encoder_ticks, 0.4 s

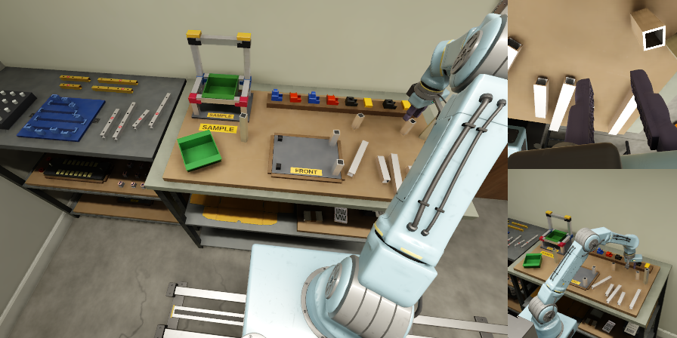R joints 23 41 -2 82 -17 67 -71, 596 -240 136, -1 0 -100, 46 -89 0, 31. Torso joints 534. Base. Camera 10 192 658, 54 6 -84, 10 -99 0
2309,2520,2027,2981,1855,2809,1240,31,534,0,0,2048

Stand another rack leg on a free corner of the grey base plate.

2343,2603,2041,2860,1833,2850,1158,31,534,0,0,2048
